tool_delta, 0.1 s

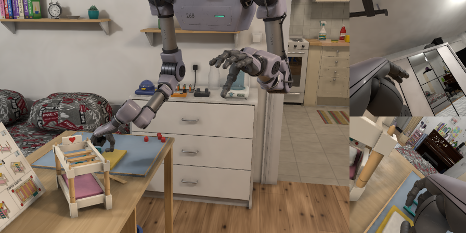R -308 596 1500, -10 99 6, -99 -11 10, 15, tips 16 26 108, 23 68 110, 5 43 74, -11 40 66, -27 38 60. L 125 202 1047, -63 54 -56, 27 83 50, 96, tips 15 12 123, 26 -105 124, 5 -106 125, -16 -106 122, -40 -102 103. Base. Camera 679, 0 28 96, 100 0 0

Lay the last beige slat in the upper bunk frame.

R517482508504501486501t500500500i500500500m500500500r500500499l500500500 L500500500 B500500500
